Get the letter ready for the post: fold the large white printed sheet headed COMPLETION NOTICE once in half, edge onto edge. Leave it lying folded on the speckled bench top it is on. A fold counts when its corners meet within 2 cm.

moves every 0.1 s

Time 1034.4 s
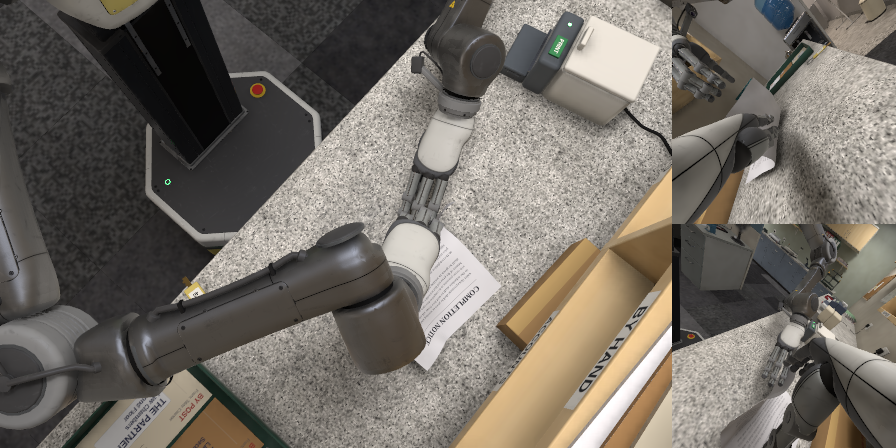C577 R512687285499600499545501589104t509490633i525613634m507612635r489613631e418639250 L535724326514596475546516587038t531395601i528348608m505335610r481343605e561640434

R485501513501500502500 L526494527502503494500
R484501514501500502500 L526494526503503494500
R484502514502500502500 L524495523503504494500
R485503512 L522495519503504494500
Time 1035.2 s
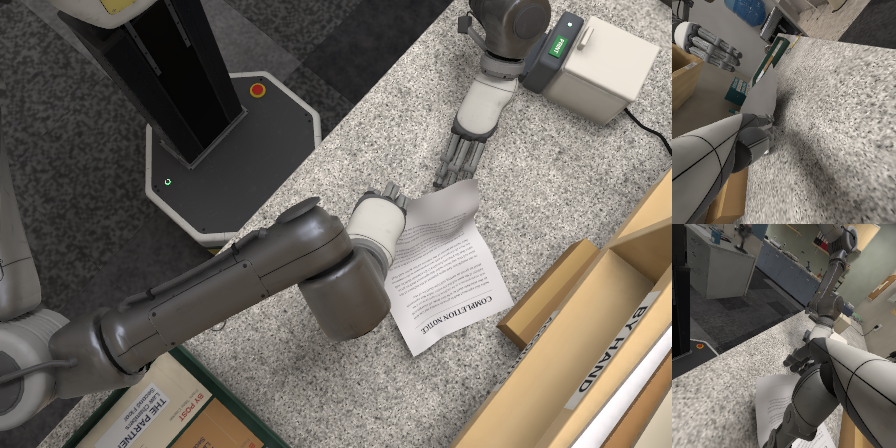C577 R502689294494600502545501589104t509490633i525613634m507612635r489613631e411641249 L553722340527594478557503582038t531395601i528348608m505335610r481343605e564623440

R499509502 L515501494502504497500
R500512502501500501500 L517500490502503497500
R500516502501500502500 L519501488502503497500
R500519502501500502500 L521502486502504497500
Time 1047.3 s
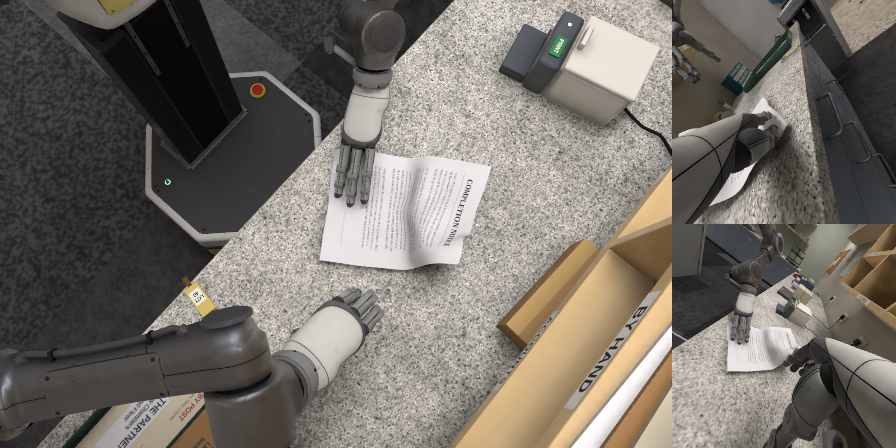C577 R490687260502600502572498570104t509490633i525613634m507612635r489613631e387636246 L506739345517598486530508595038t531393598i529343602m505334610r481343605e548664446

L513502510501502499500t499502503
L515501510501502499500
R499499501 L516501511501503499500t499503504
L516501511501503500500
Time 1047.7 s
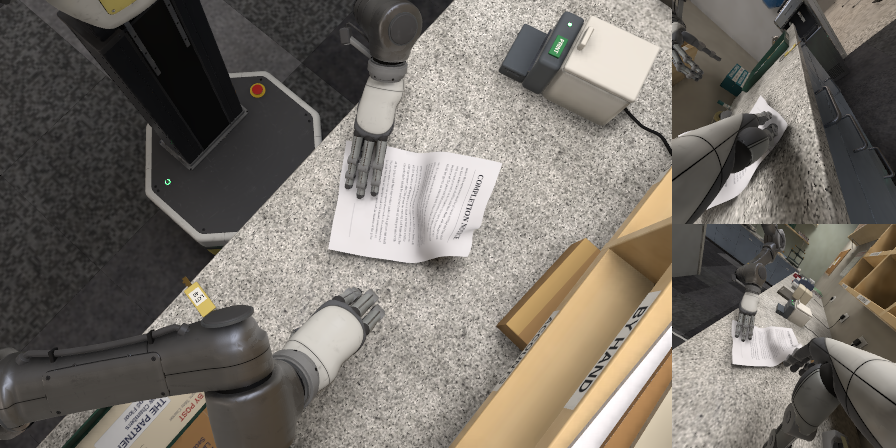C577 R491687260501600501572498570104t509490633i525613634m507612635r489613631e387636246 L511739349517598486533508594038t531392597i529343602m505334609r481343605e550660450

L516501511501503500500t499503504
L516501511501502499500
L514501510501502499500
L512501509500502500500m500501501
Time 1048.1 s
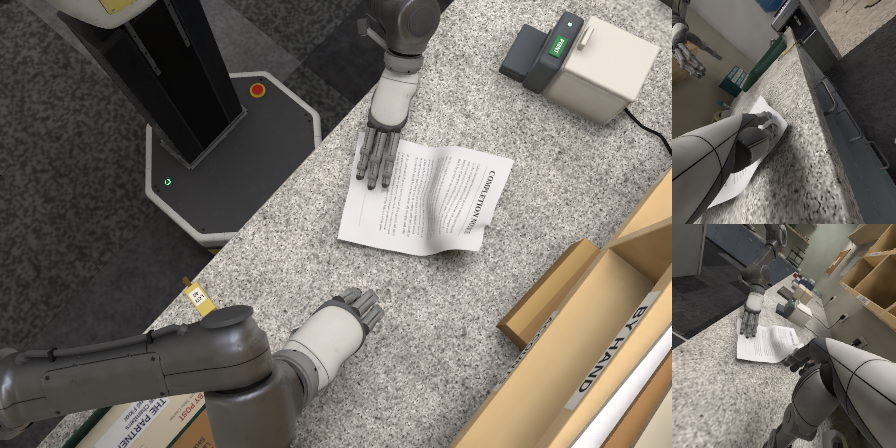C577 R491687260501600501572498570104t509490633i525613634m507612635r489613631e387636246 L517739353516598486537508593038t531392597i529343602m505334609r481343605e552655454

L511501507500503500500t499503504m500501502
L510500506501503499500m500501501
L507500504
hold
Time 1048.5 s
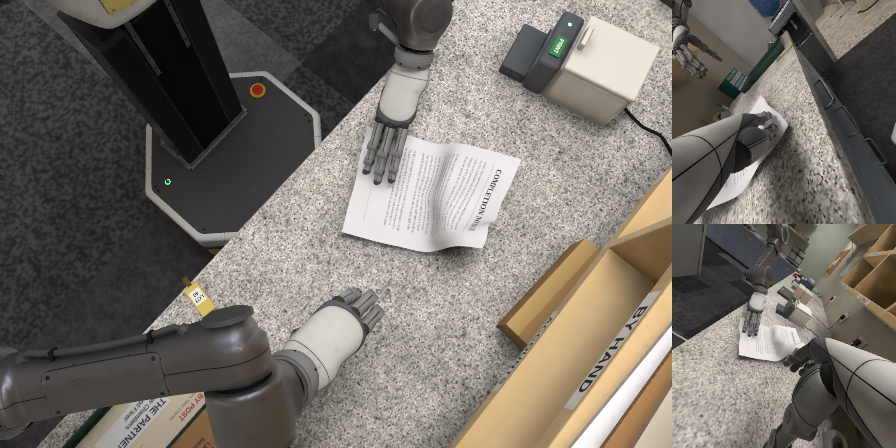C577 R491687260501600501572498570104t509490633i525613634m507612635r489613631e387636246 L520739354516598485540508591038t531392597i529343602m505334610r481343605e553651456

L501501502
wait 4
L500501501
L498501498501503500500
L496501495501506500500m500501501
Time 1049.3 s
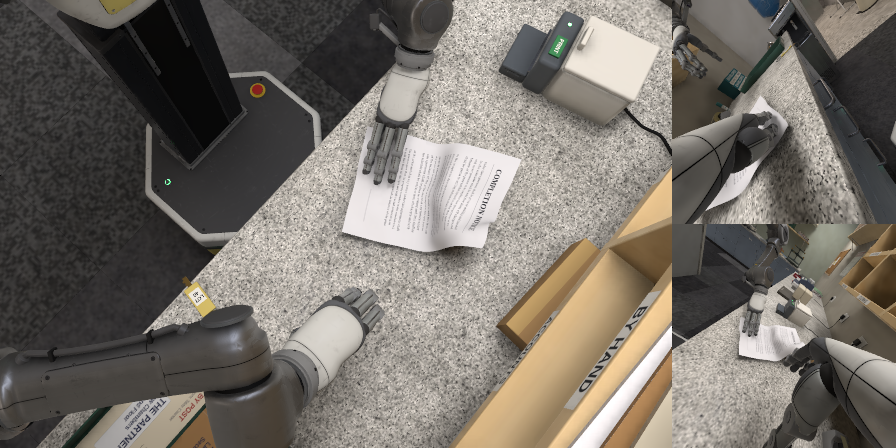C577 R491687260501600501572498570104t509490633i525613634m507612635r489613631e387636246 L520739354515598485541508591038t531393597i529343602m505334610r481343605e553651455

L493501491500508499500
L492501489500509499500m500500501
L491501488501510499500m500500501
L492501488501510499500
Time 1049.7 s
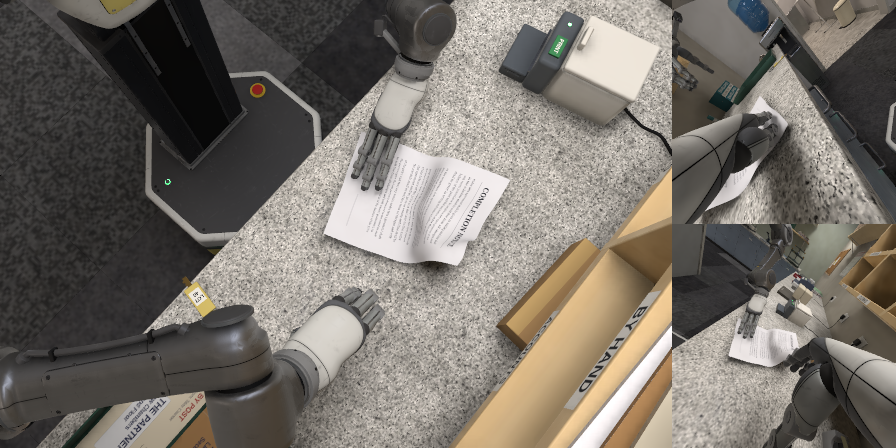C577 R491687260501600501572498570104t509490633i525613634m507612635r489613631e387636246 L517739350514597482552508585038t531392597i529343602m504334610r481343605e556649448

L492501487501509499500t499502503
L492501487501509499500m500501500
L493501487501509499500t499503503
L493501487501509499500t499504505m501500500
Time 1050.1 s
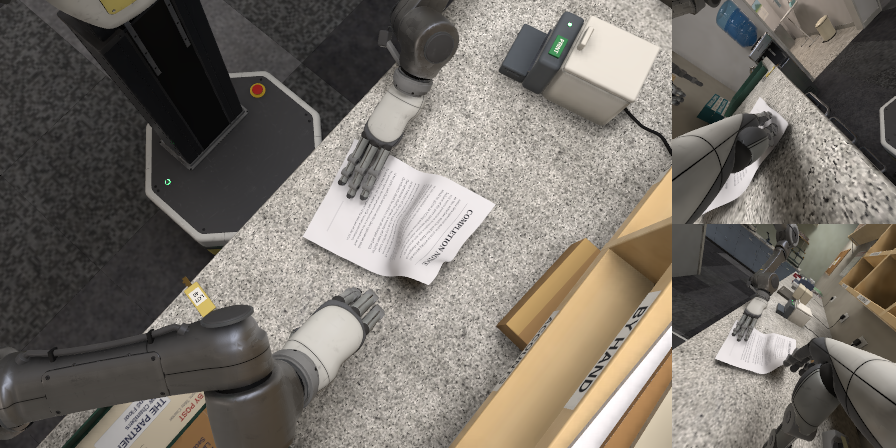C577 R491687260501600501572498570104t509490633i525613634m507612635r489613631e387636246 L514739344511597480563508577037t531392597i529343602m504335610r481343605e559646438

L494500488501508499500t499504504
L495500489501507499500t499504505
L495501491501506499500
L495501493501506499500t499503504
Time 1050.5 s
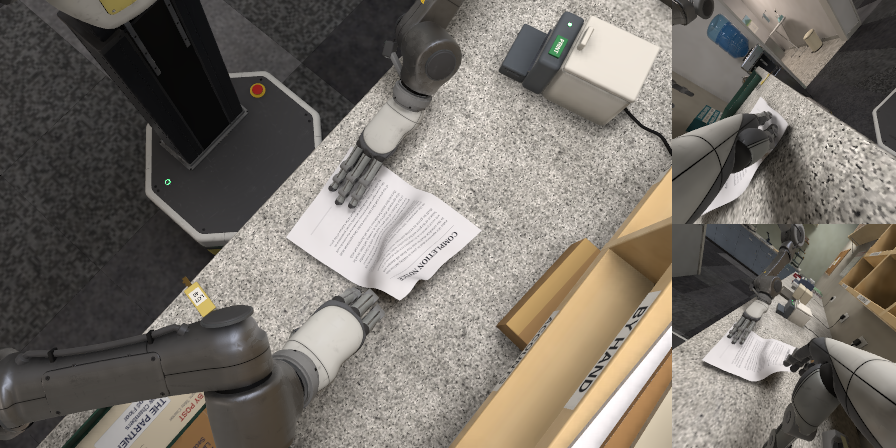C577 R491687260501600501572498570104t509490633i525613634m507612635r489613631e387636246 L512739339509597480571508570038t531393597i529343602m505334610r481343605e560642428

L498501496t499502503
hold
Lt500501502
hold
R501500500 L499501501t500501501m500501501
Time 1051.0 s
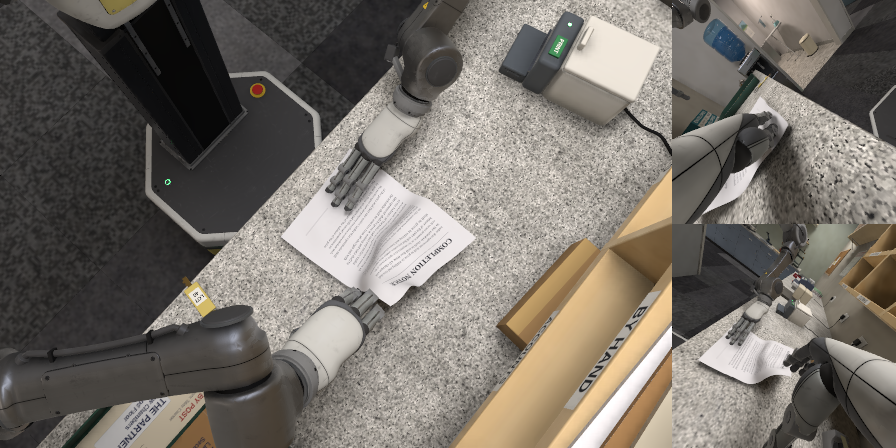C577 R491687260501600501572498570104t509490633i525613634m507612635r489613631e387636246 L512739338509598480573508567038t531392597i529343602m505334609r481343605e561641426

R504503495500500501500 L495501503
R507506489 L492500506
R508507487501499501500 L490500508t500501501
R508508488501499501500 L490500508t500500501m500502502
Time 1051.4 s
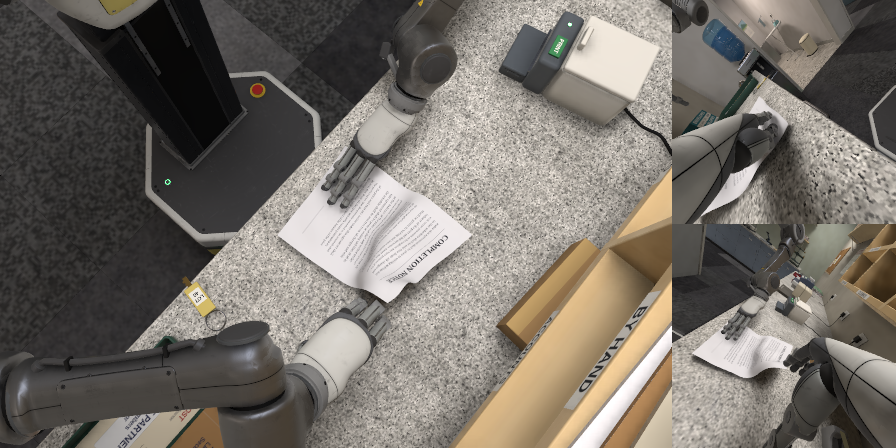C577 R493689256500600502571498570104t509490633i525613634m507612635r489613631e391637246 L509739339509598480573507568038t531393596i529343602m504334609r481343605e560642427

R508508488501499501500 L490501508
R508509489500499501500 L491500508m501502502
R507509490500499501500e517502501 L494495506t500501500
R506509492500500502500 L497490503t500502502
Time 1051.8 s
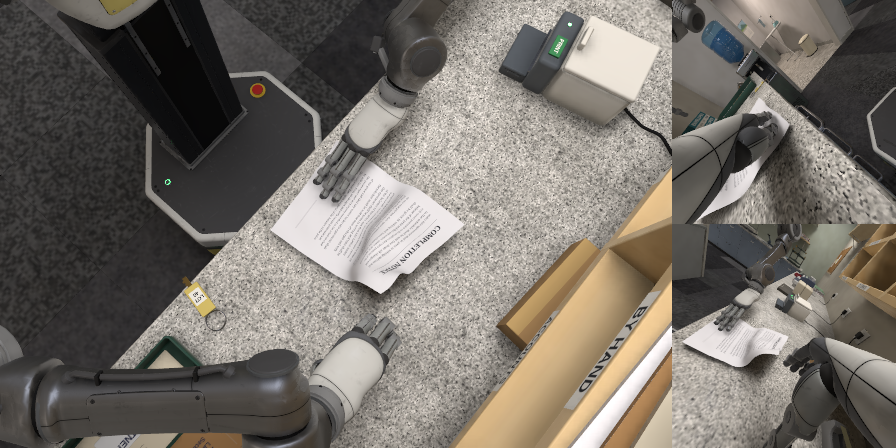C577 R497694251498600504570498571104t509490633i525613634m507612635r489613631e397639247 L506739342509598480573507568037t531392596i529343602m504335611r481343605e560643429

R506509492501500502500 L499489501t499502503m501500500
R506510494501499501500 L499491501t499502504m500499499e503490495
R504511496 L498494502500495500500e500500502
R503511497500499501500 L496497503500490500500t500501501
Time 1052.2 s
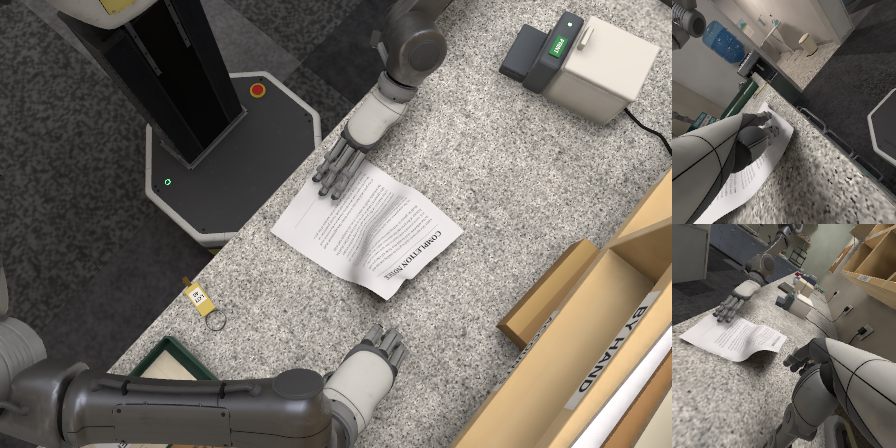C577 R499698248496600505570499572104t509490633i525613634m507612635r489613631e402640248 L506735342510598480572507570040t531395600i529343602m505335610r481343605e561641429

R502510499 L491499507500486500500
R503510499500500501500 L487499509500485500500
R503512500501500501500 L485500510499484500500
R503512500501500501500 L485500510499484500500
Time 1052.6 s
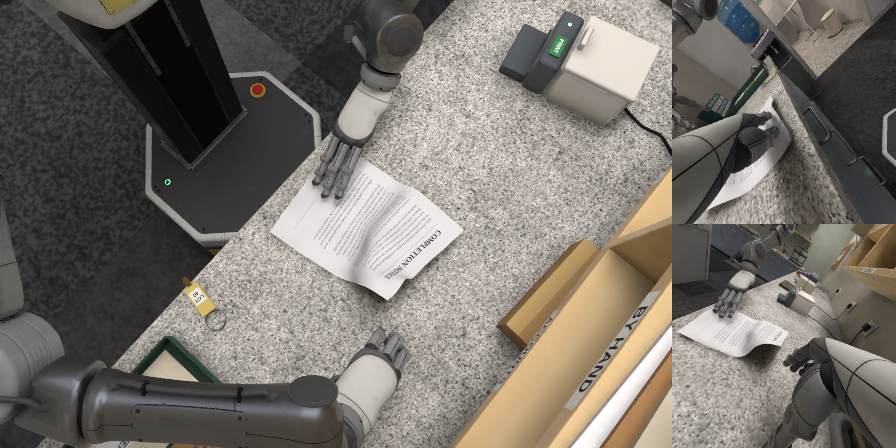C577 R501703247494600507569499572104t509490633i525613634m507612635r489613631e405643249 L501735345513598483555507583040t530395601i529343602m505335610r481343605e557651437

R503512500500500501500 L488500509500484500500
R503513501500500502500 L491499506500485500500
R503513501 L495500503499490499500
R504513502501500501500 L498503502
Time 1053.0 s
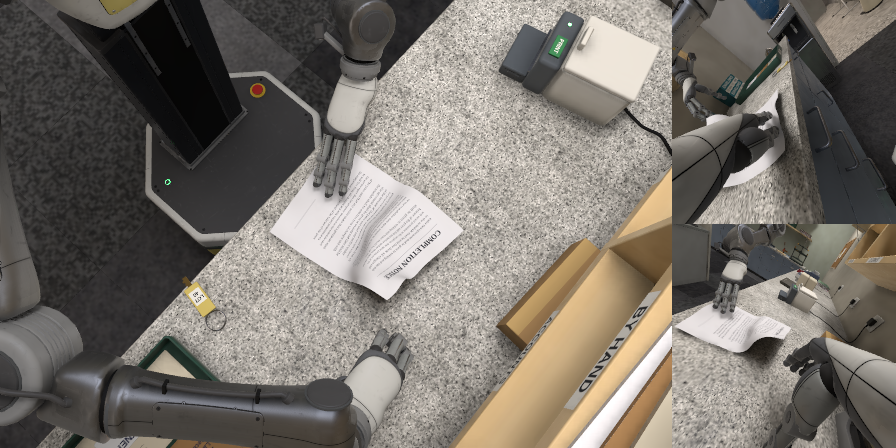C577 R502709247492599507569500572104t509490633i525613634m507612635r489613631e409645250 L498735348516598486537507593040t530395601i529343602m505335610r481343605e551661443

R504514503501500501500 L500505501
R503514503 L499507501500500500500
R503514504501500501500 L499508500
R503513504 L499508500
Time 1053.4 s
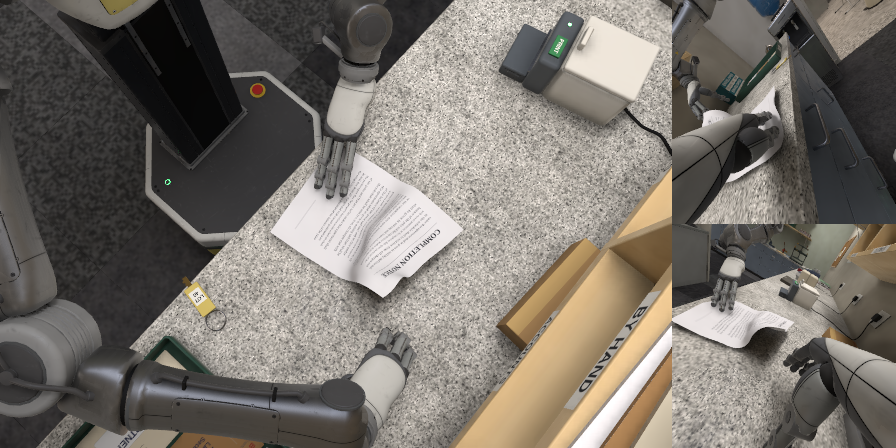C577 R504715248491599509569500572104t509490633i525613634m507612635r489613631e413649252 L498738348517598486536507593040t531395601i529343602m505335610r481343605e549663444

R502508503500500501500 L500505501
hold
R499499501
Lt499503504
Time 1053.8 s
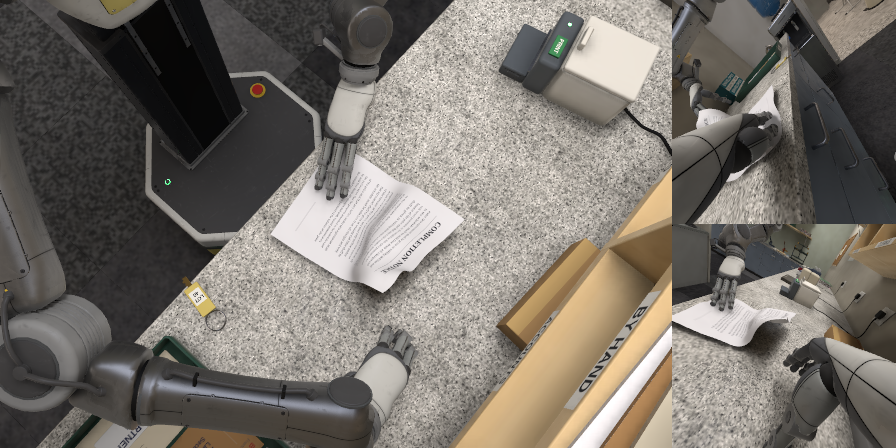C577 R504718249490599509569500572104t509490633i525613634m507612635r489613631e415650253 L498739347517598485536508593038t531393598i529343602m505335610r481343605e549664444

Lt499504505
Lt499505506
L499502501t499505507
Lt498506507
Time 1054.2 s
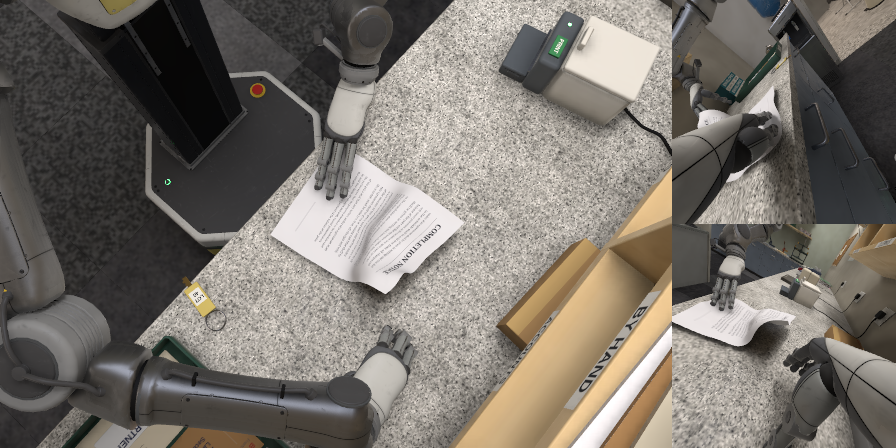C577 R504718249490599509569500572104t509490633i525613634m507612635r489613631e415650253 L498739347516598485536508593038t531393598i529343602m505335610r481343605e549664444

Lt498506507
Lt499505506
Lt498506507
Lt498507508
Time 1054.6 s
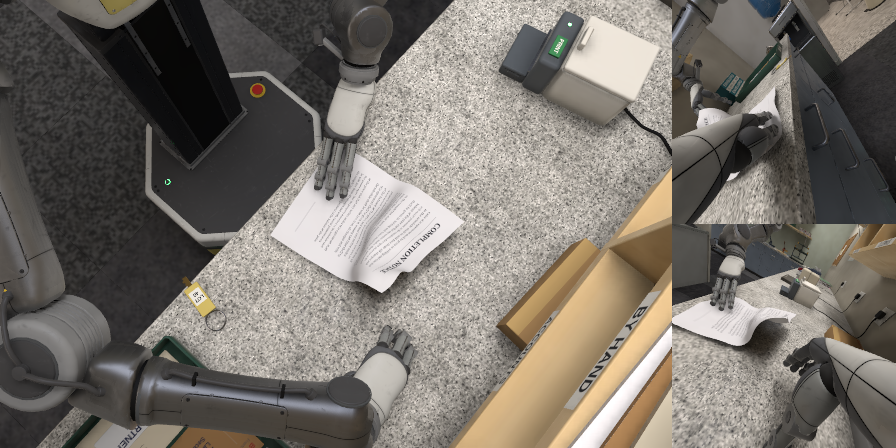C577 R504718249490599509569500572104t509490633i525613634m507612635r489613631e415650253 L498739347516598485536508593038t531393598i529343602m505335610r481343605e549664445

hold
Lt498508509
Lt498508509
Lt498509510
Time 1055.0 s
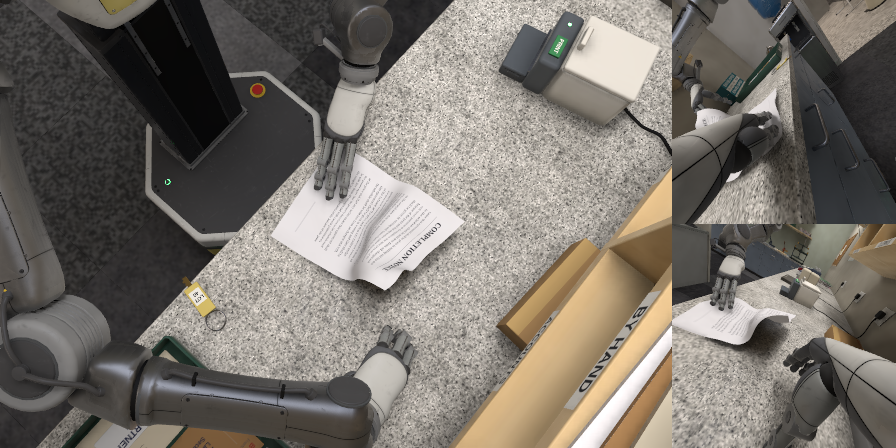C577 R504718249490599509569500572104t509490633i525613634m507612635r489613631e415650253 L498739347516598485536509593039t531394599i529343602m505335610r481343605e549664445

hold
hold
Lt498509510
R501499502 Lt497510510
R507502508500499499500
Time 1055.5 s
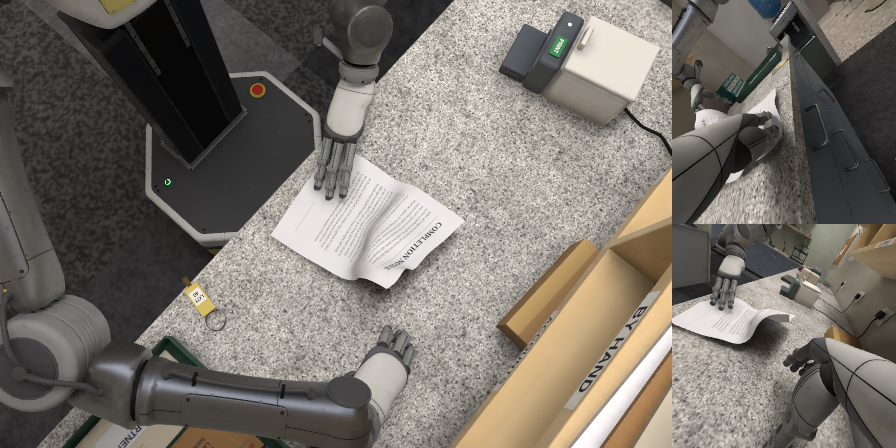C577 R504718249490599509569500572104t509490633i525613634m507612635r489613631e415650253 L498739347516598485536509593039t531394599i529343602m505335610r481343605e549664445

R515505515 Lt497510511
R519507520499498499500e519503507 Lt498508509
R520506521498497499500
R518505521499497498500 Lt497511511
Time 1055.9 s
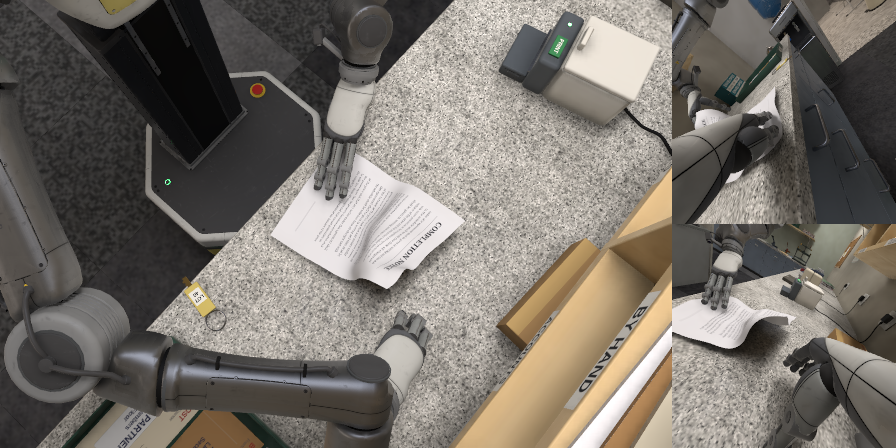C577 R512721256491599508567500574104t509490633i525613634m507612635r489613631e421651256 L498739347516598485536509593039t531394599i529343602m505335610r481343605e549664445

R517504520499498498500
R516503520
R516501521500499499500
R515501522
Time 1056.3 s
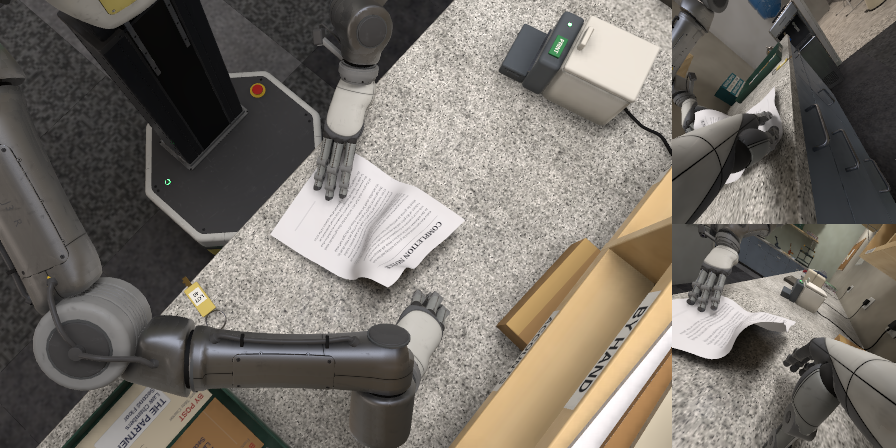C577 R519722264492599507565500576104t509490633i525613634m507612635r489613631e426653259 L498739347516598485536509593040t531395600i529343602m505335610r481343605e549664445

R515501524
R513501524
R511500522
R506500518
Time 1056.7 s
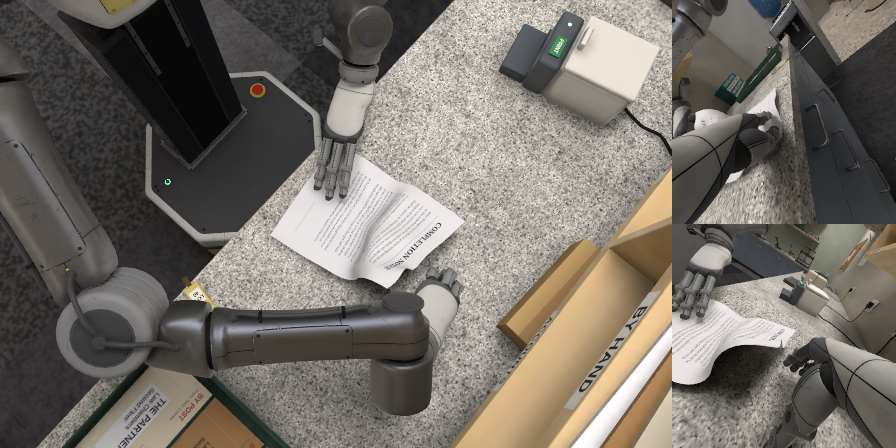C577 R525723274492599507565499576104t509490633i525613634m507612635r489613631e430655262 L498739347516598485536509593040t531395600i529343602m505335610r481343605e549664444

R502499514
R497495511499500499500e498498497
R494491509
R491487508
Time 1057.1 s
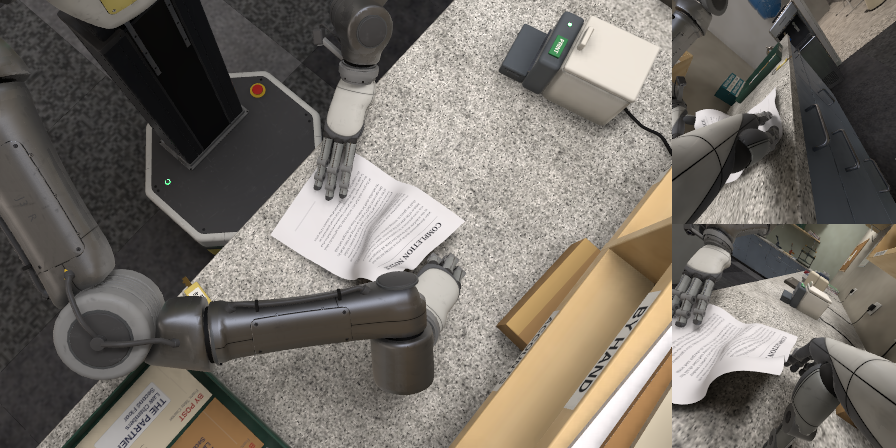C577 R525721278493600506565500576104t509490633i525613634m507612635r489613631e429655261 L498739347516598485536509593040t531395600i529343602m505335610r481343605e549664444

R490486509500500499500
R490486510
R491486511500500499500 Lt498509510
R491487511
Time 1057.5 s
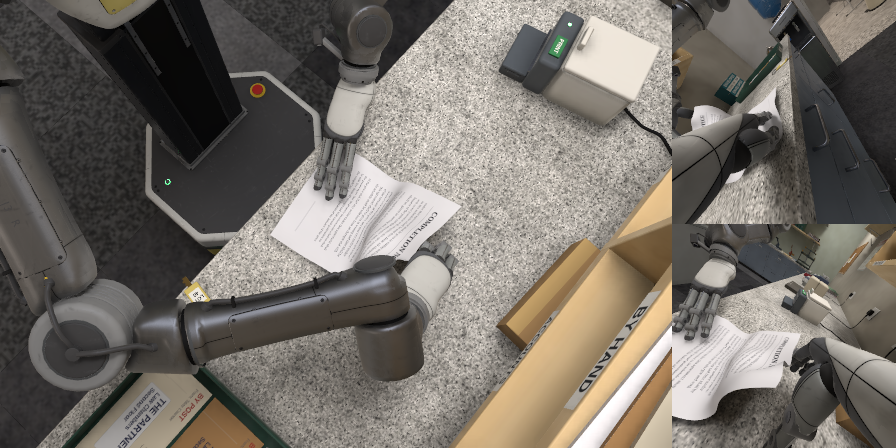C577 R521716282494600506565499576104t509490633i525613634m507612635r489613631e423654258 L498739347516598485536509593040t531395600i529343602m505335610r481343605e549664445

R490488511499499499500 Lt498507509
R489489512
R489490513500500499500 Lt499505506
R489492514 Lt498506507
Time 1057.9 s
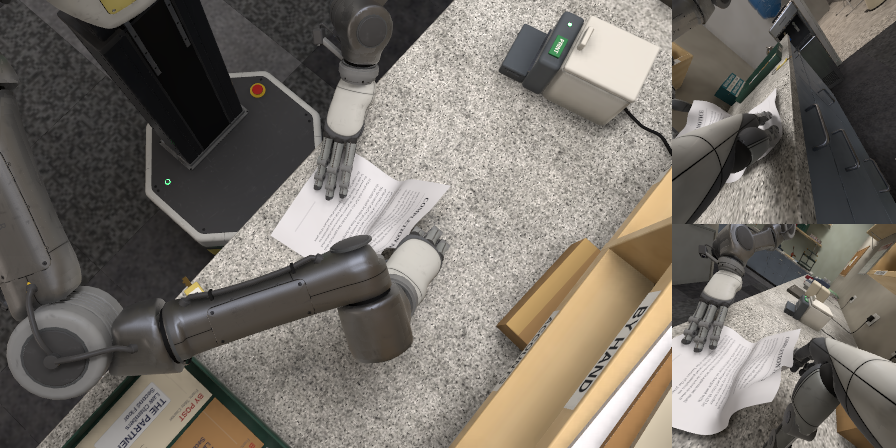C577 R517711287496600505565499576104t509490633i525613634m507612635r489613631e418653256 L498739347516598485536509593039t531394599i529343602m505335610r481343605e549664445

R489493514500500499500
R489494515 Lt498506507
R488496515499500499500 Lt499505506
R487497515
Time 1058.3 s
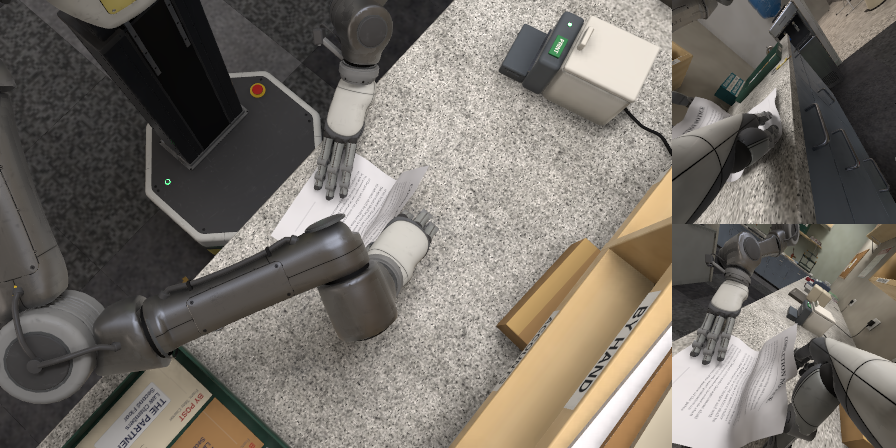C577 R512709293497600504565499576104t509490633i525613634m507612635r489613631e414653255 L498739347516598485536508593039t531394599i529343602m505335610r481343605e549664445

R487498515 Lt499504505
R488499513500500499500
R487500512499500498500
R487500511
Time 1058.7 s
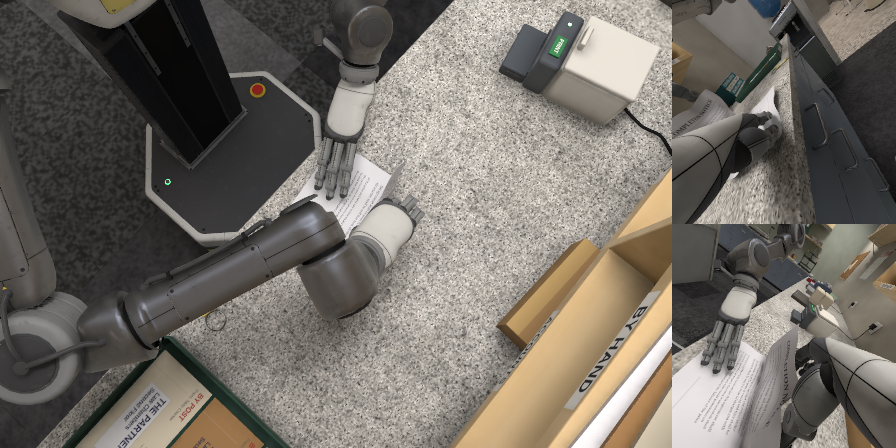C577 R507709298499600503565499576104t509490633i525613634m507612635r489613631e409655254 L498739347516598485536508593038t531393598i529343602m505334610r481343605e549664445

R488500510499500499500e492500499 Lt499504505
R489501509499500499500
R490502509499500498500
R493501506 Lt499504504
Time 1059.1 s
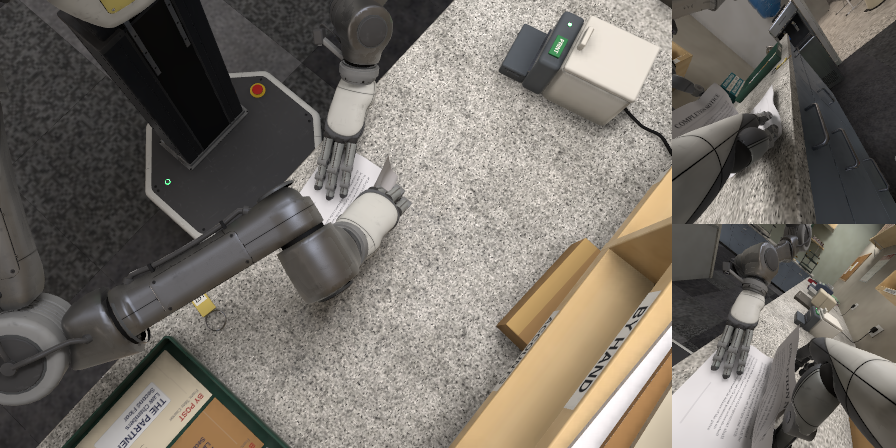C577 R503709302501600501565499576104t509490633i525613634m507612635r489613631e405656254 L498739347516598485536508593038t531393598i529343602m505334610r481343605e549664445

R497500502
Lt499504505
Lt499505506
Lt499504505
Lt499503504
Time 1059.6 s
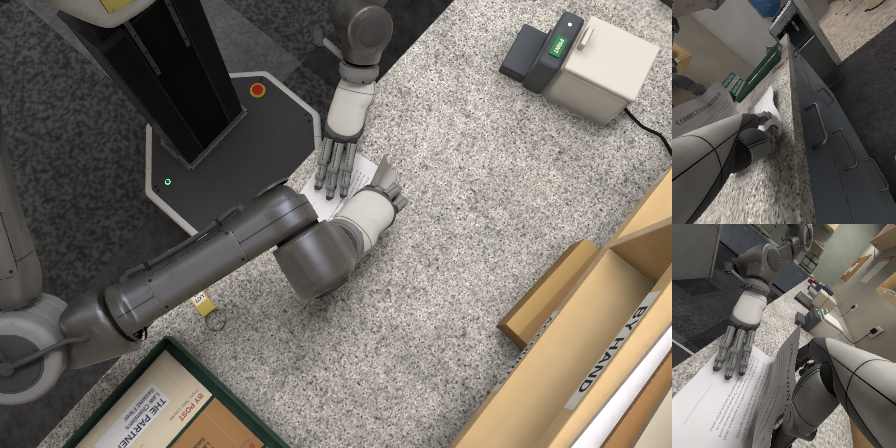C577 R502709303501600501565498576104t509490633i525613634m507612635r489613631e404656254 L498739347516598485536508593039t531394598i529343602m505334610r481343605e549664445

R501501500
R505504498501500501500 Lt499504505
R508507497501500502500 Lt499502503
R509509496501500502500 Lt500501502
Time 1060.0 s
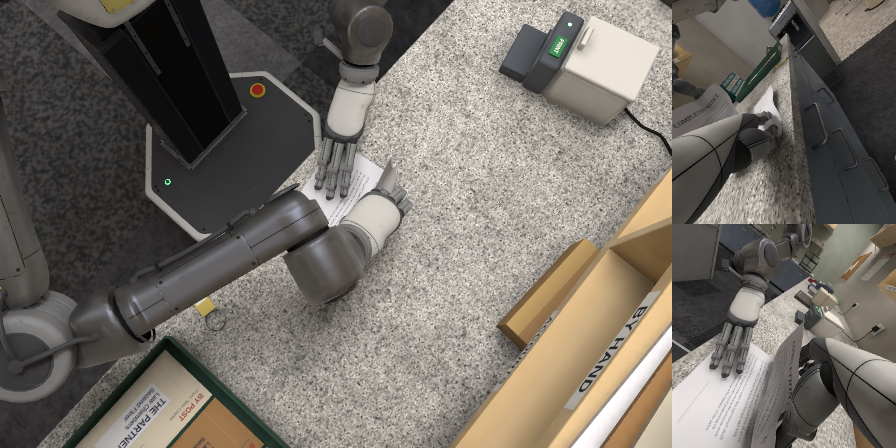C577 R505712302499600502565499576104t509490633i525613634m507612635r489613631e407656255 L498739347516598485536508593039t531394598i529343602m505334610r481343605e549664445

R508510497
R508510496 Lt500500501
R507511496500500500500 Lt500501501
R507512496 Lt500501501
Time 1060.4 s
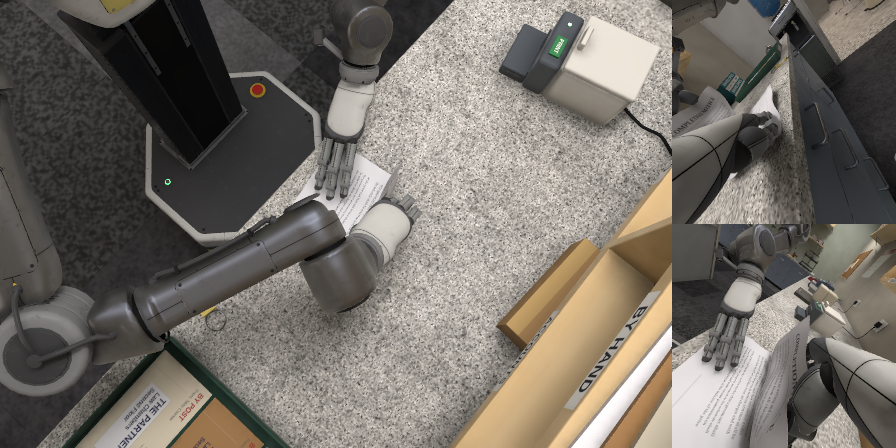C577 R509717300498600503565499576104t509490633i525613634m507612635r489613631e410658256 L498739347516598485536508593037t531392597i529343602m505334610r481343605e549664444

R507513497 Lt500502502
R506513497500500500500
R505513498
R504513497
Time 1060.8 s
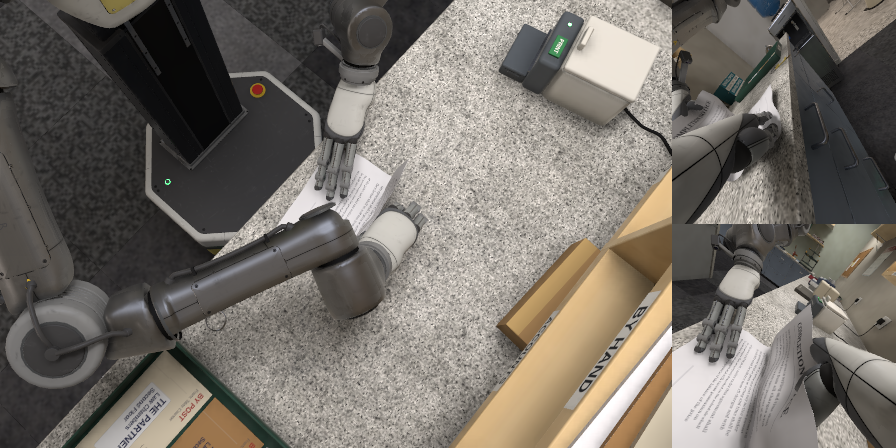C577 R511723299498600503565499576104t509490633i525613634m507612635r489613631e413660258 L498739347517598485536508593037t531392596i529343602m504334609r481343605e549664444

R503512497499500499500 Lt500501502
R502512498 Lt500501501
R502511499499500499500 Lm500501501
R501508500499500498500 Lt500501501
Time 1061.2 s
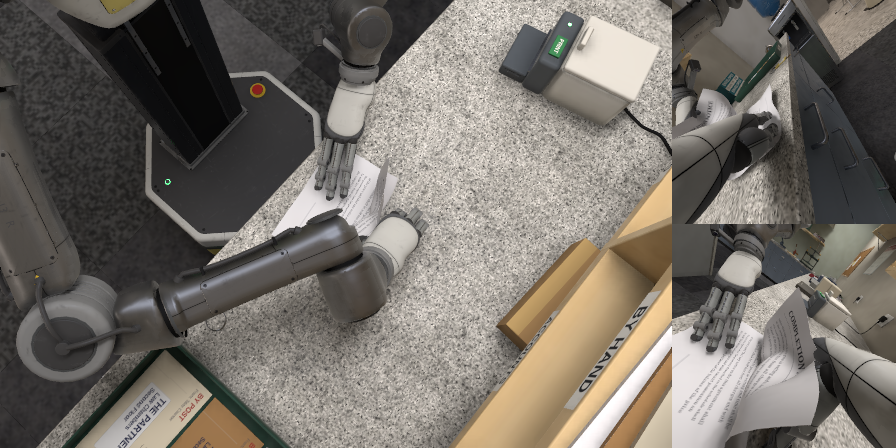C577 R513727298499600503565499576104t509490633i525613634m507612635r489613631e414663260 L498739348517598485536508593037t531392596i529343602m504334609r481343605e549664444

R499505501 L499500501m501501502
R496504502499500499500
R496503502499500499500
hold
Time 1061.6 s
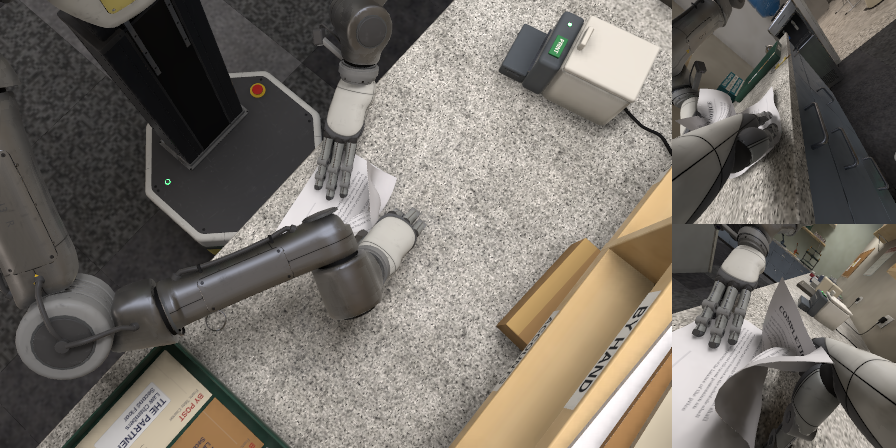C577 R512730298501600501565498576104t509490633i525613634m507612635r489613631e413664261 L498739348517598485536508593038t531392596i529343602m504334610r481343605e549664444

R498500501
Lm501502502
hold
hold
R500497500 Lt500499499
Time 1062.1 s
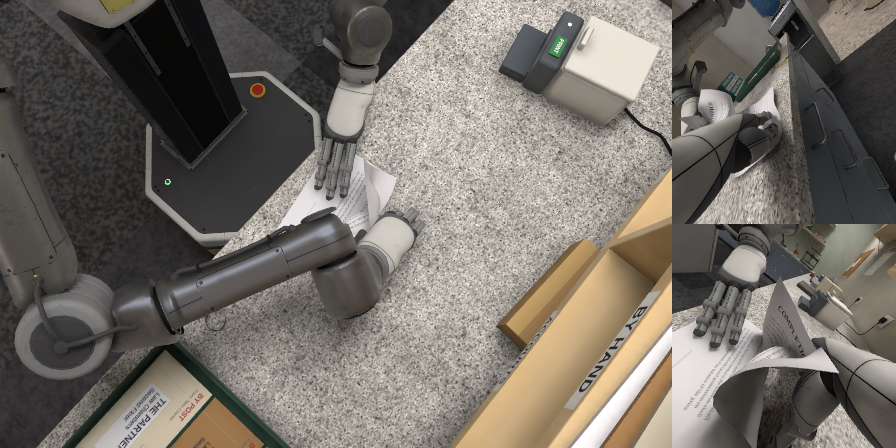C577 R512730298501600501565498576104t509490633i525613634m507612635r489613631e413664261 L498739348517598485536508593038t531392596i529343602m504334610r481343605e549664444

R500490500
R500482500 Lt500501501
R500477500 Lt499502503
R502475499 Lt499503505m501503503
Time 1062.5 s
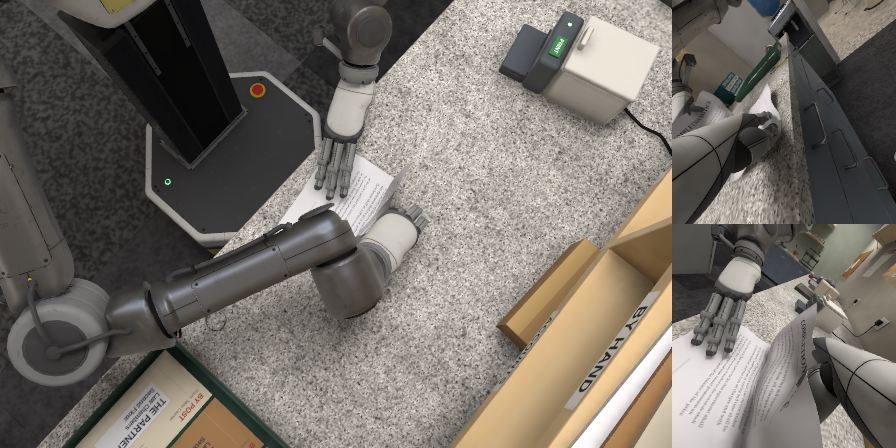C577 R512722298501600501565498576104t509490633i525613634m507612635r489613631e413661259 L498739348517598485536508593037t531392596i529343602m504334610r481343605e549664444

R505474497502500502500 Lt499502503
R507473495503500505500 Lt499504505
R510472493504500506500 Lt499505506m502502502
R512473492504500506500 Lt498506507
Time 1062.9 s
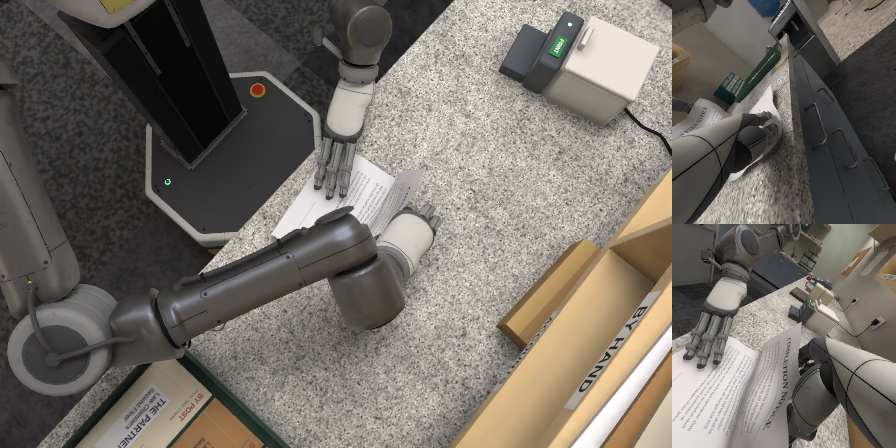C577 R515713296496600505565499576104t509490633i525613634m507612635r489613631e418655257 L498739348516598485536508593037t531392597i529343602m505335611r481343605e549664444

R508483495 Lt499504505
R503493499 Lt499505506m501501501
Lt498506507
Lt499505506
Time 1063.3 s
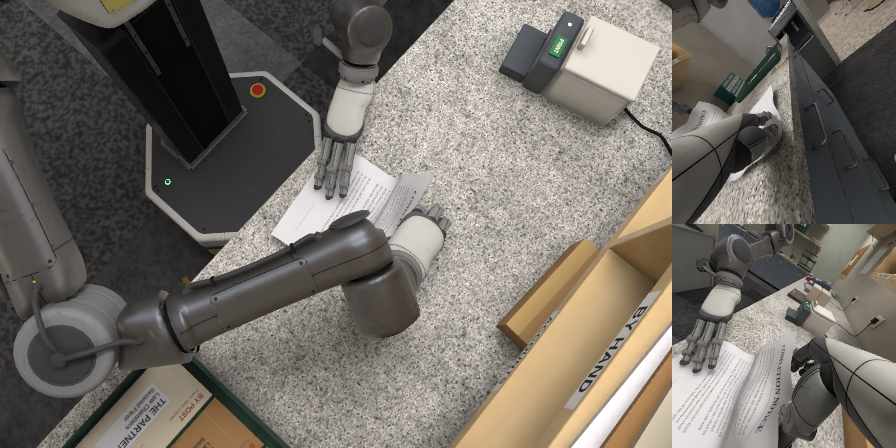C577 R517708295493599507565500576104t509490633i525613634m507612635r489613631e421652256 L498739348516598485536508593037t531393598i529343602m505335611r481343605e549664445

Lt498507508
L500500501t498507508m500500501
L500495501t498508509
L499490501501499499500m500499499
L495489500503494497500m499499499e502500488
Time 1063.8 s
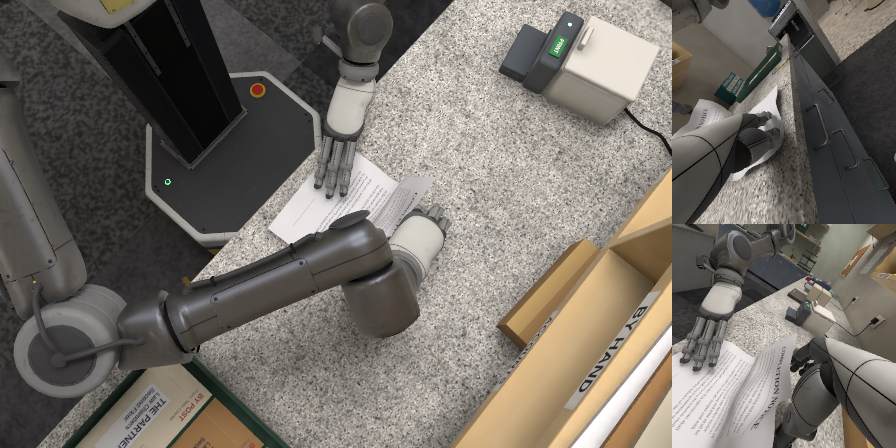C577 R517708295493599507565500576104t509490633i525613634m507612635r489613631e421652257 L498737348517598486536507593043t530399605i529343602m505335611r481343605e549663444

L490489499504488495500t500501501e496511481
L482490498504484493500t501496496
L475490498504483493500t501495495
L470490498505483492500m500500499
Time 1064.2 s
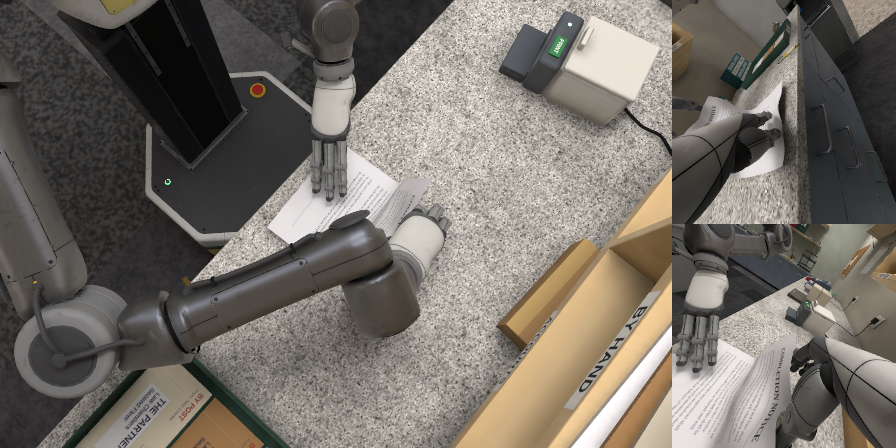C577 R517708295493599507565500576104t509490633i525613634m507612635r489613631e421652256 L493734348525597494519501598043t530398604i529343602m504334610r481343605e544672436

L468492498505483492500
L469493498505482492500m500500499e461537461
L472494498505482492500e459533462
L479496498505483493500e461528468
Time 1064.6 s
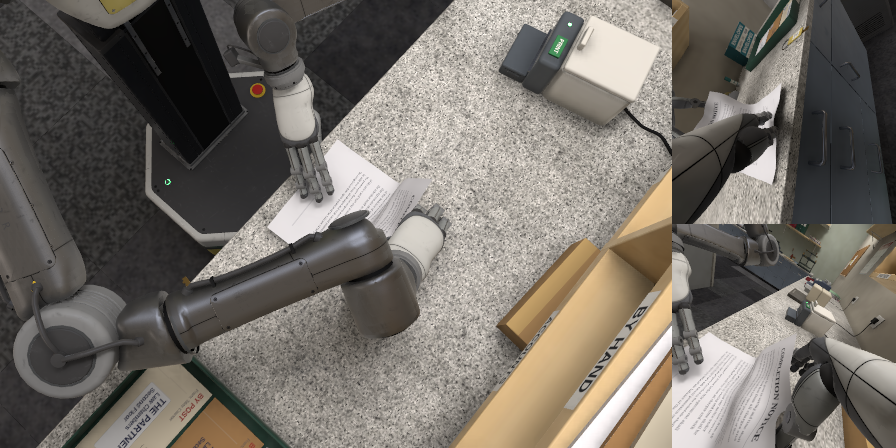C577 R517708295493599507565500576104t509490633i525613634m507612635r489613631e421652256 L480731347535593511490492599041t530395601i529343602m504334610r481343605e529687421

L486498498504485494500e467521475
L492500499503491496500e480511486
L497504500
L500508501
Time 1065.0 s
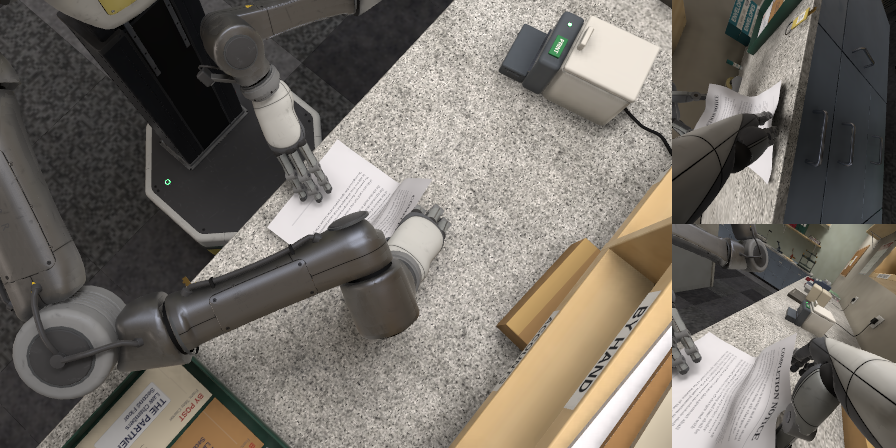C577 R517708294493599507565499576104t509490633i525613634m507612635r489613631e421652256 L477731347538590520476488596041t530395601i529343602m504334610r481343605e520693415

L500509502
L499505502
hold
L500500501
